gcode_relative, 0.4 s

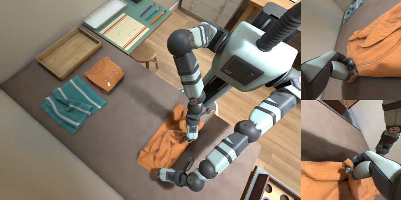R 455 6 835, 2 2 -100, 77 64 3, 0, tips 14 37 102, 17 50 105, 3 48 104, -11 46 103. L 678 3 794, 2 -3 -100, -51 86 -3, 9, tips 13 -30 103, 17 -53 105, 4 -52 105, -11 -48 102. Base. Camera 702 -131 1616, -33 -18 -93, -61 79 7

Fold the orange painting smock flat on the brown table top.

T1 G91 G1 X-16.9 Y-7.3 Z4.9 A-0.2 B-0.2 C12.5 S0.0
T2 G91 G1 X0.0 Y-0.3 Z0.0 A0.0 B0.0 C0.0 S12.7
